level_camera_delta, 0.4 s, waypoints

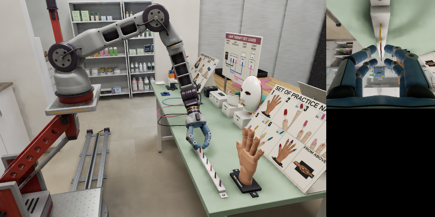R 152 520 774, 13 68 -72, 98 0 17, 16, tips 18 -16 146, 18 16 146, -18 16 146, -18 -16 146. Base. Camera 577, -1 40 92, 100 3 0

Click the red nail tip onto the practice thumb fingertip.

R500500500500500500488t500506500i500493500m500493500r500507500
